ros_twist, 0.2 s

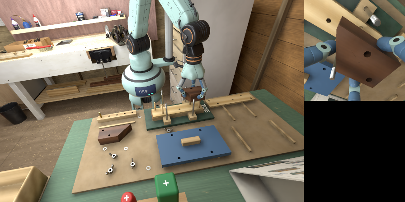R 406 197 137, 0 2 -100, -7 100 2, 59, tips 0 -33 145, 36 22 146, -32 19 146. Base. Camera 918 -15 522, -79 4 -61, 14 98 -11

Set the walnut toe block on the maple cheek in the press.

twist: {linear: {x: 0.006, y: -0.005, z: -0.021}, angular: {x: 0.02, y: 0.00, z: -0.02}}
gripper: {position: 0.044}
thumb: {thumb_x: 0.000, thumb_y: 0.000, thumb_z: 0.000}
index: {index_x: 0.000, index_y: 0.000, index_z: 0.000}
middle: {middle_x: 0.000, middle_y: 0.000, middle_z: 0.000}
cmd_vel: {linear: {x: 0.000, y: 0.000}, angular: {z: 0.00}}
